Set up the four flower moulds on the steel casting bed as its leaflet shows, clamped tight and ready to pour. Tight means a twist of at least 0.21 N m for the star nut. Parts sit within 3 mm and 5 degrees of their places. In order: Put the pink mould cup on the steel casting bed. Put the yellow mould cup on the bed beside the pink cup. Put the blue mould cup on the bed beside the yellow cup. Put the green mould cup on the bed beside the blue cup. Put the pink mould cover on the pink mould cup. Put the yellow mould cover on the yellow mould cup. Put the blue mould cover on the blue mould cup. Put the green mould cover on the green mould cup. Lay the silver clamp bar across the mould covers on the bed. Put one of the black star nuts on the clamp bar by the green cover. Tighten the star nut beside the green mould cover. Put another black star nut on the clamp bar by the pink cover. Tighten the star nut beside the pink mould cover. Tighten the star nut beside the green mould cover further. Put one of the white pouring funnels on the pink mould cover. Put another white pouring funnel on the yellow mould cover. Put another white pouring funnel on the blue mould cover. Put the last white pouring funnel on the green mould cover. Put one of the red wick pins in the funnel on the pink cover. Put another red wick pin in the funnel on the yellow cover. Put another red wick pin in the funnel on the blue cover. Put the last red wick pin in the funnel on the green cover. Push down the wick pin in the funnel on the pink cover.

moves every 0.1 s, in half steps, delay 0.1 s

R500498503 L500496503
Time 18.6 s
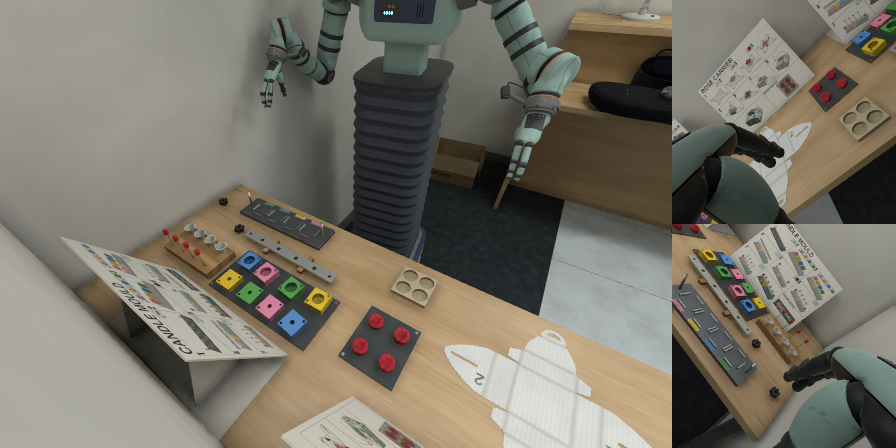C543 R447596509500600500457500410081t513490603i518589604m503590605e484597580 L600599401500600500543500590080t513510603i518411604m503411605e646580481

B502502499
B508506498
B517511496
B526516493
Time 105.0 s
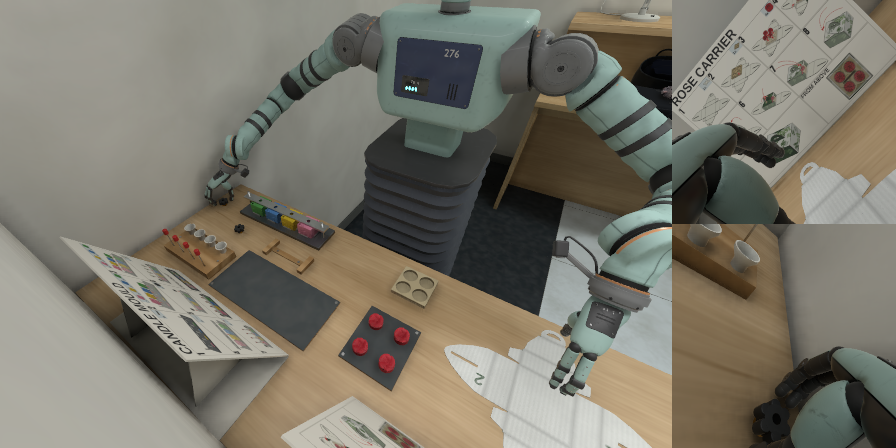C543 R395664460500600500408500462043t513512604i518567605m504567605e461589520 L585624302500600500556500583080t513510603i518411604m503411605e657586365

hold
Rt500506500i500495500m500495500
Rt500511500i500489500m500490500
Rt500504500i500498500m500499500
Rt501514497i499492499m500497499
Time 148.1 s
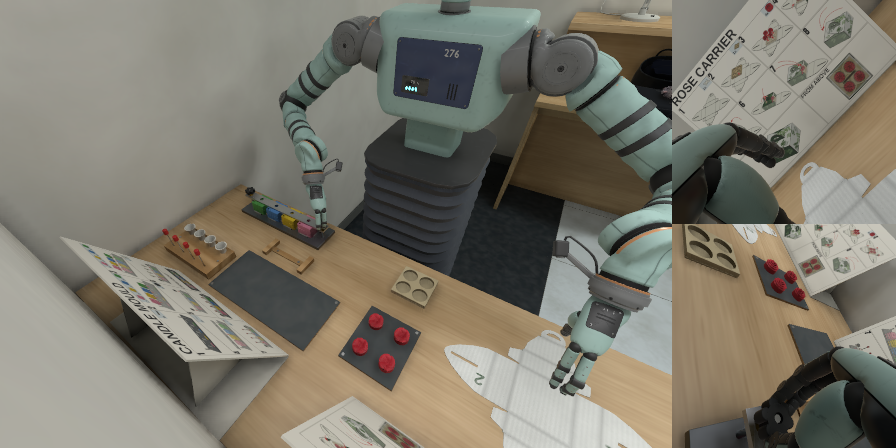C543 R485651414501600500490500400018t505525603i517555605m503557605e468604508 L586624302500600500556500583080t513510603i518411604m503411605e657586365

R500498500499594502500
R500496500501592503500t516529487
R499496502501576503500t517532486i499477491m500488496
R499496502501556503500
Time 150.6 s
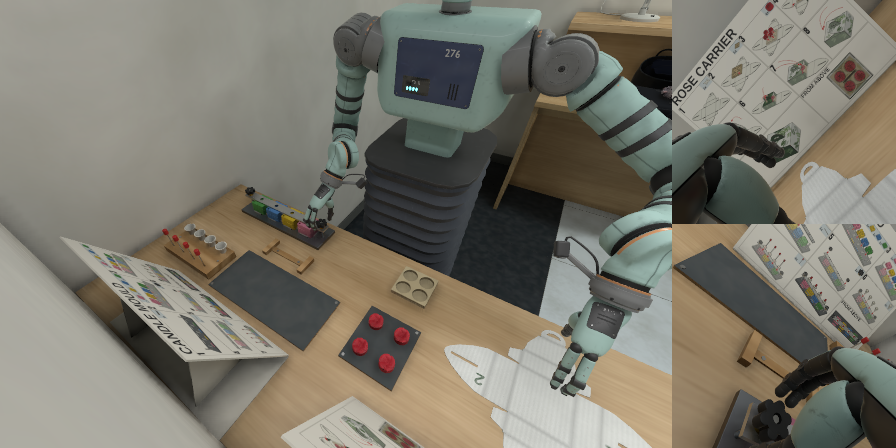C543 R485649414500600500423500436045t512511605i518568605m504568605e504621501 L586624302500600500556500583080t513510603i518411604m503411605e657586365

R476442518500488500500e481494507
R453460534500478500500
R434484547500468500500
R427498554500464500500
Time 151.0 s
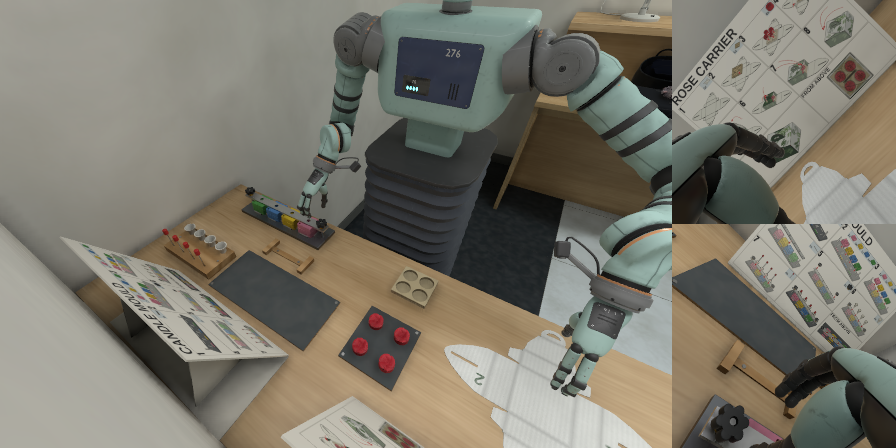C543 R478640419500600500432500426044t512511605i518568605m504568605e493616510 L586624302500600500556500583080t513510603i518411604m503411605e657586365

R425504553500462500500
R425506553500462500500
R427506554500464500500
R428506553500464500500
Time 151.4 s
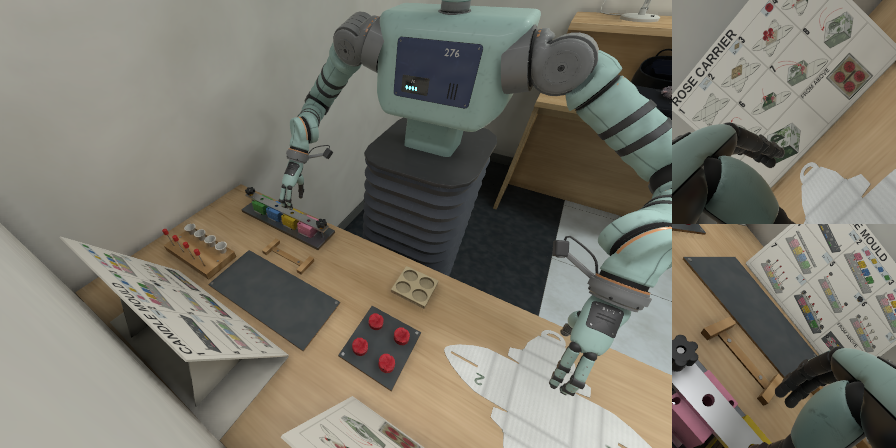C543 R461641430500600500456500410044t512511605i518568605m504568605e475596526 L586624302500600500556500583080t513510603i518411604m503411605e657586365

R428506553498462499500
R428506553498462499500
R426506552500464500500e443396505
R426506552500464500500e452412492
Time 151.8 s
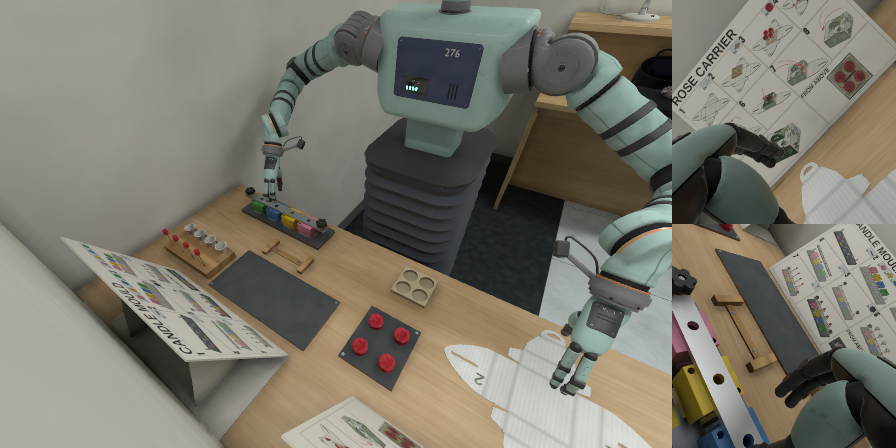C543 R446643442500600500483500401044t512511605i518568605m504568605e461572532 L586624302500600500556500583080t513510603i518411604m503411605e657586365

R424504552500464500500e471448490
R428504550500464500500e493494496
R437504547500466500500
R455502535497474501500
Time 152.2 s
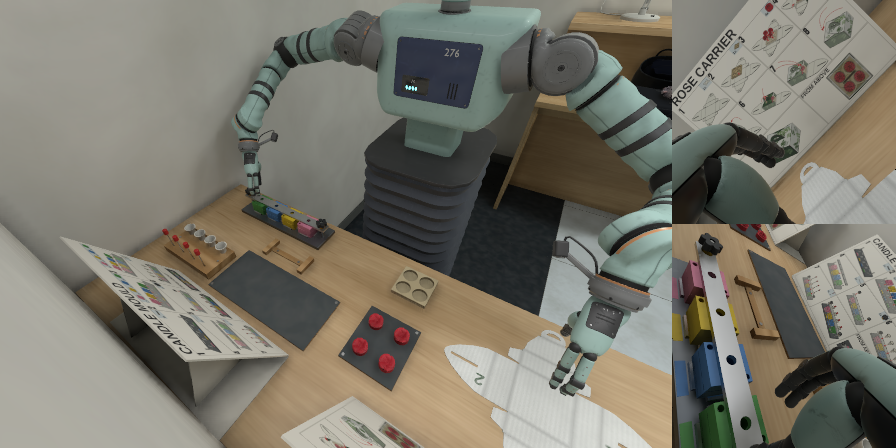C543 R429645453500600501510501400044t512511605i518568605m504568605e458569530 L585624302500600500556500583080t513510603i518411604m503411605e657586365

R471500521498482499500
R488498511
R498496503502498501500
hold
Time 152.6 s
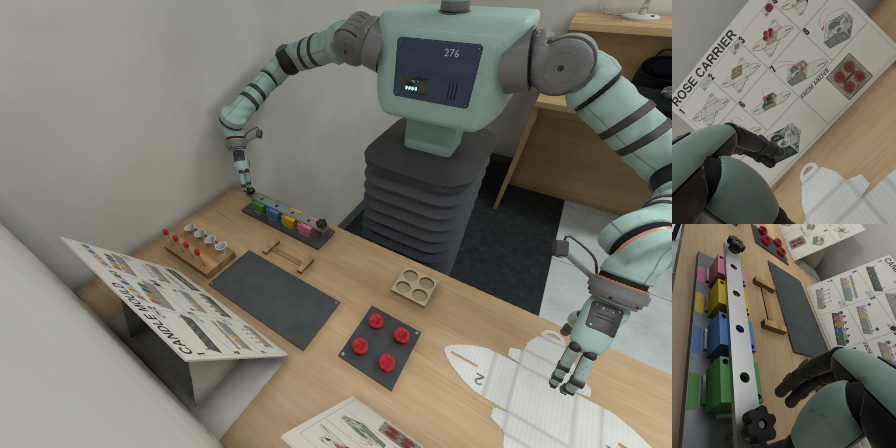C543 R423646457501600500521499402044t512511605i518568605m504568605e458571529 L585624302500600500556500583080t513510603i518411604m503411605e657586365

hold
hold
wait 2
R503498499
hold
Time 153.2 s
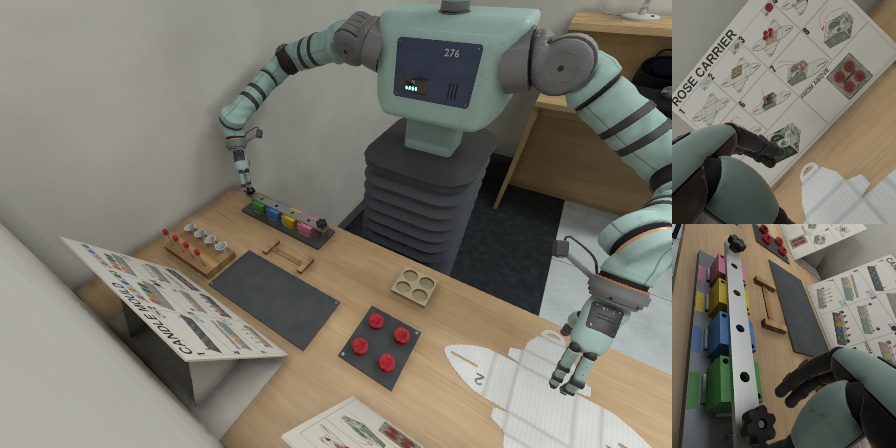C543 R423645457500600500521500402044t512511605i518568605m504568605e458571529 L585624302500600500556500583080t513510603i518411604m503411605e657586365

hold
hold
R502506501
R503518499
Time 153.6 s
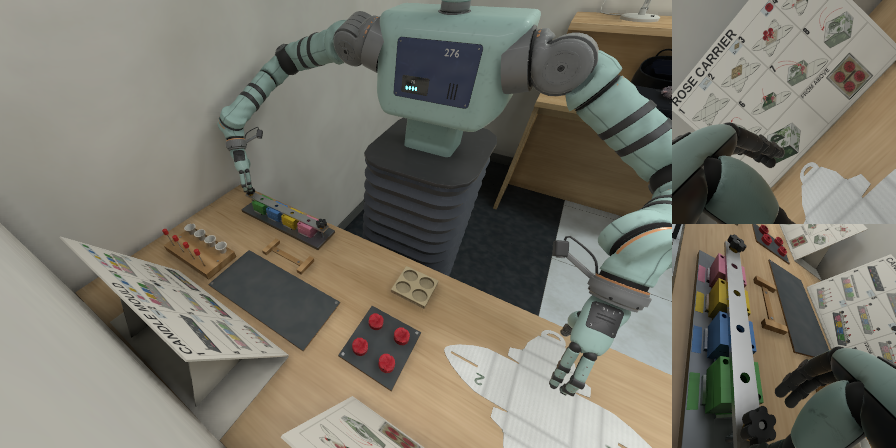C543 R424646457500600500521500402044t512511605i518568605m504568605e458572529 L586624302500600500556500583080t513510603i518411604m503411605e657586365

R503522499
R502520501
R500510500
hold
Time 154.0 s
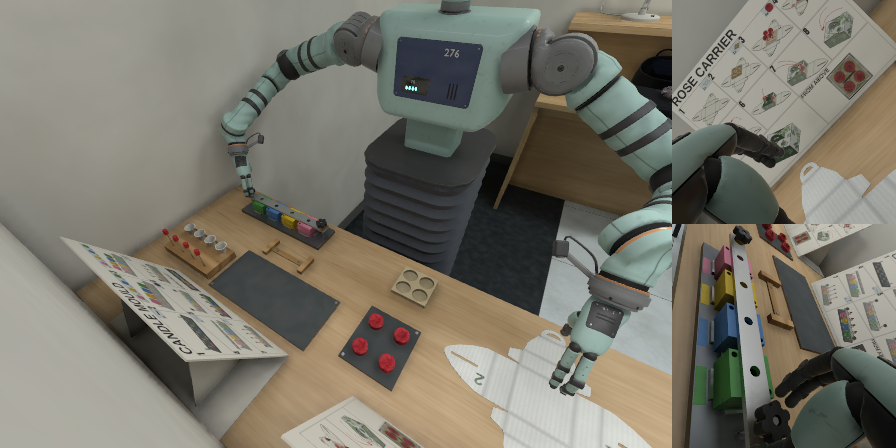C543 R424651456500600500521500402044t512511605i518568605m504568605e459575527 L585624302500600500556500583080t513510603i518411604m503411605e657586365

R502498501
Rt500503500i500497500m500497500
Rt500508500i500492500m500492500
Rt500512500i500488500m500488500
Rt500512500i500487500m500488500
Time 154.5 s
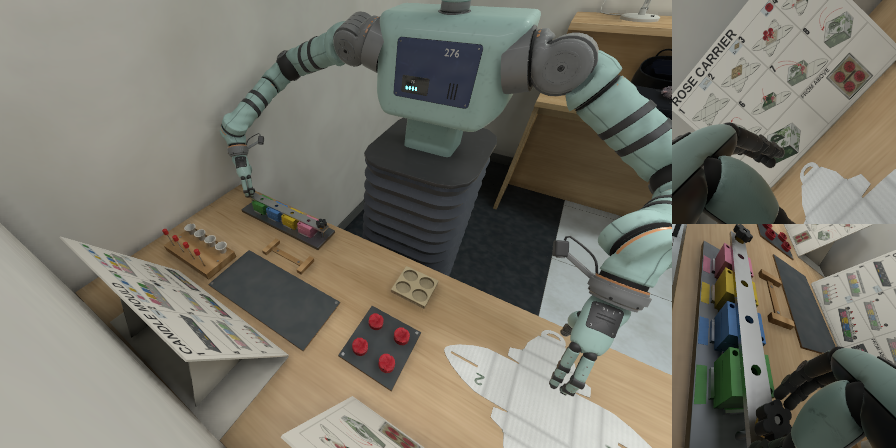C543 R424651456500600500521500402031t512517605i518561606m504561605e459575527 L586624302500600500556500583080t513510603i518411604m503411605e657586365

Rt500510500i500494500m500495500
R502498501t501505499i500495499m500498499
Rt502518494i500487496m500494497
Rt504529488i499480492m500490496
R502498501500502500500t505532486i499478491m500489496
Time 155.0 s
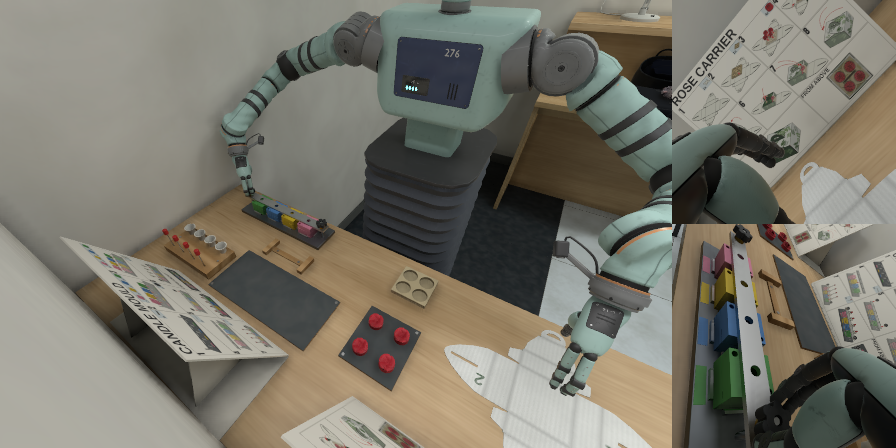C543 R424651456500600500521500402023t512521605i518557606m503558605e459575527 L586624302500600500556500583080t513510603i518411604m503411605e657586365

R502496501500518500500t505533485i499476490m500487495
R502496501500536500500t506532486
R502498501502556501500i496477491
R500498500502570501500t507531486i492489495m501484494
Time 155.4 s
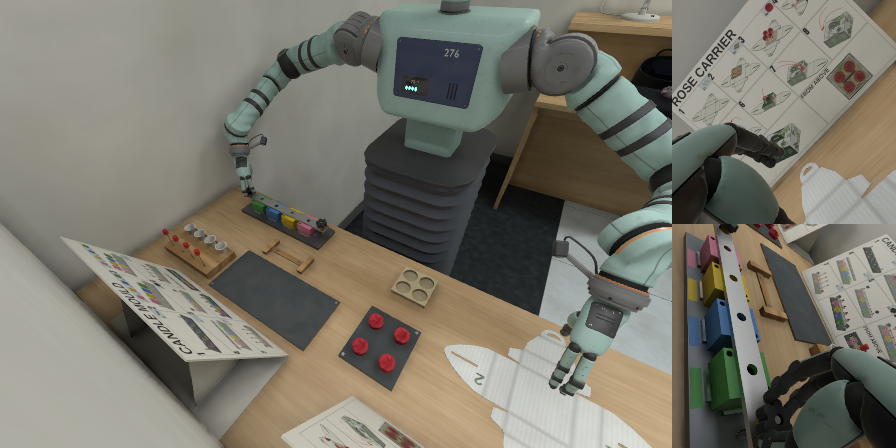C543 R424651456500600501502501400016t510524604i525547603m502558605e459571530 L585624302500600500556500583080t513510603i518411604m503411605e657586365

R503496499500570500500e503472514
R502498497497566501500
R497498498497568501500t509530486i496485493e570588525
R494496501500576500500t510528488i498487495m502486495
